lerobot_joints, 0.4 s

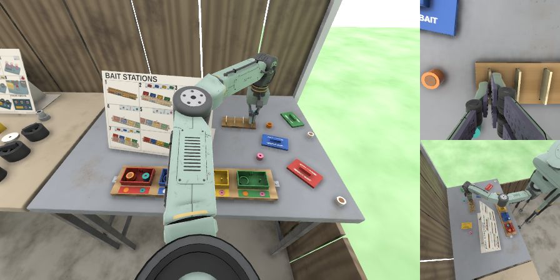R joints -1 101 97 59 -103 -90 -41, 804 -315 37, 0 0 -100, 28 96 0, 2. Torso joints 612. Base. Camera 235 -14 523, 69 -12 -72, -17 -98 0
{"j1.pos": -0.9, "j2.pos": 100.9, "j3.pos": 96.5, "j4.pos": 58.9, "j5.pos": -102.6, "j6.pos": -90.0, "j7.pos": -41.2, "grip.pos": 2, "t1.pos": 611.9, "forward.pos": 0.0, "left.pos": 0.0, "turn_left.pos": 0.0}

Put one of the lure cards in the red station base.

{"j1.pos": -6.0, "j2.pos": 105.0, "j3.pos": 92.6, "j4.pos": 66.4, "j5.pos": -104.7, "j6.pos": -93.5, "j7.pos": -44.5, "grip.pos": 0, "t1.pos": 612.5, "forward.pos": 0.2, "left.pos": 0.1, "turn_left.pos": 0.0}
